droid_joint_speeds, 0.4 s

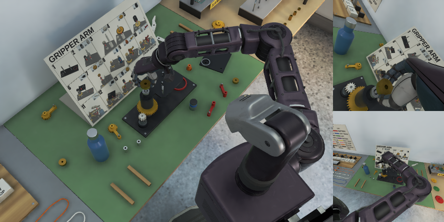R joints 95 34 -95 101 81 -52 23, 522 3 194, 0 1 -100, 65 76 0, 28, tips 12 18 104, 19 59 105, 5 58 105, -8 36 47, -18 35 43. Torso joints 610. Base. Camera -52 250 1022, 46 -26 -85, -50 -87 0

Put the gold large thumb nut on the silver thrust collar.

[-0.03, 0.01, 0.01, -0.02, 0.02, 0.04, -0.05, 0.84, 0.000, 0.000, 0.000, 0.000, 0.000, 0.000, 0.000, 0.000, 0.000, 0.000, 0.000, 0.000, 0.000, 0.000, 0.000, -0.001, 0.000, 0.000, 0.000]
